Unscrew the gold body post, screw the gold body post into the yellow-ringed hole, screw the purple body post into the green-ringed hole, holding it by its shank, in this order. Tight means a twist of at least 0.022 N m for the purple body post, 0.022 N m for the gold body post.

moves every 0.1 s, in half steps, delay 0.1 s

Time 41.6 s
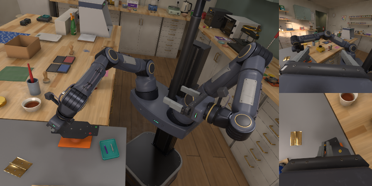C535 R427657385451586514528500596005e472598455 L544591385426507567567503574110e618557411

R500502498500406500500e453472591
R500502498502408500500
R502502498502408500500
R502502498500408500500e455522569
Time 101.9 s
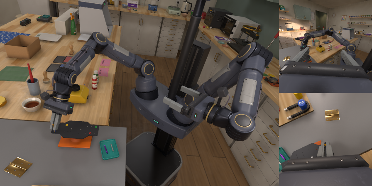C535 R428657384490587453403501523005e454597487 L544591385426507566567503574110e618557411

R504500499498404502500
R504500499498406502500
R504500499496424501500
R502500498496442501510
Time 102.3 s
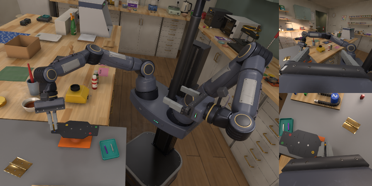C535 R429657384523587457411501454005e450611479 L543591385426507566567503574110e618557411

R502500498498468502500
hold
R502500500498498500500
hold
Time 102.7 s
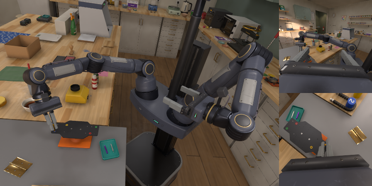C535 R429656384534587464427500432006e454615469 L543591385426507567567503574110e618557411

R502502500
hold
hold
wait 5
R500500502500520502500e481496537
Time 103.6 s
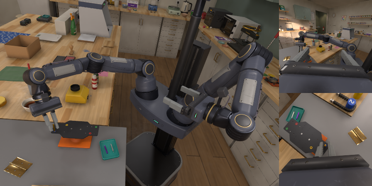C535 R429657384535586464427500432015e454616469 L544591385426507566567503574110e618557411

R498500502500542502500
R497498504500564500500
R500500502500580498500
R500500502500590500500
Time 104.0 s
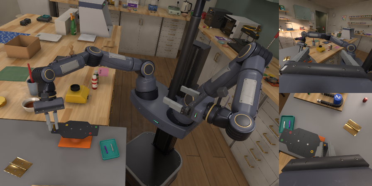C535 R429657384518587454407500463015e450612480 L543591385426507567567503574110e618557411

R500500502498592500500
R500500502498594500500e531426508
R498500502500592500500
R500500502500594500500
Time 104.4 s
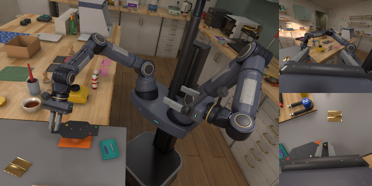C535 R428657384484587453405499531015e453597488 L544591385426507567567503574110e618557411

R499500504498594500500
R497500504498596500500e551474434
R497500504500596500500
R499502504500596498500
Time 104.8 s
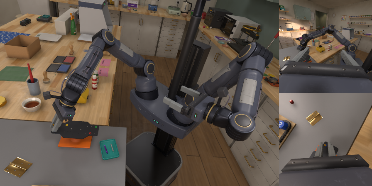C535 R428657384460586470440500580015e465586477 L544591385426507567567503574110e618557411

R501500504500596500500
R501500504500594500500
R503500505500590500500e536566413
R503502505500576500500
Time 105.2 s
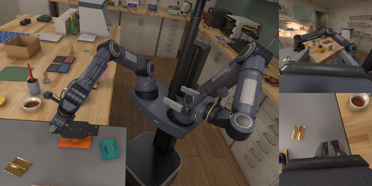C535 R427656385450587504507500600015e475591458 L544591385426507566567503574110e618557411

R503504505500556500485
R501502504500530502500
hold
hold
